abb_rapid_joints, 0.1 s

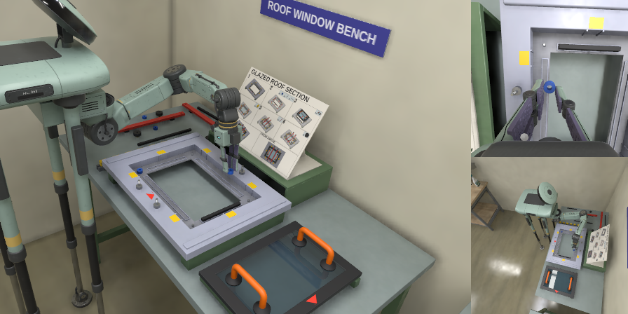R joints -8 107 76 105 -108 -90 -12, 535 -382 158, 0 -16 -99, -100 -2 0, 21. Torso joints 603. Base. Camera -259 -1284 953, 57 63 -53, 77 -63 8
MoveAbsJ [-7.6,106.9,75.8,104.9,-108.2,-89.8,-12.4], vmax, fine, tool0;
g_MoveTo 20.5;
Set_torso [603.0];
Set_base [0.0,0.0,0.0];

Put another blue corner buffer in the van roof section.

MoveAbsJ [0.2,106.1,79.4,97.0,-105.6,-88.5,-10.3], vmax, fine, tool0;
g_MoveTo 11.0;
Set_base [-0.3,0.0,0.0];
